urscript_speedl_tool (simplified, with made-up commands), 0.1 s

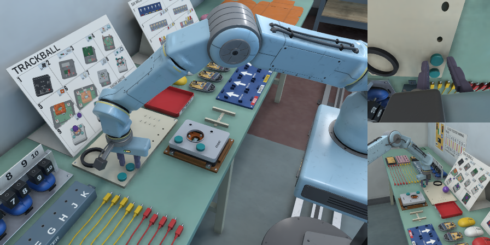R -167 647 592, 0 100 1, 98 0 -19, 34. Camera 680, 0 65 76, 100 0 0

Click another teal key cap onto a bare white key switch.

speedl(in_tool([0.000, 0.004, 0.025, 0.00, 0.00, 0.00]), a=5)
rq_move(136)
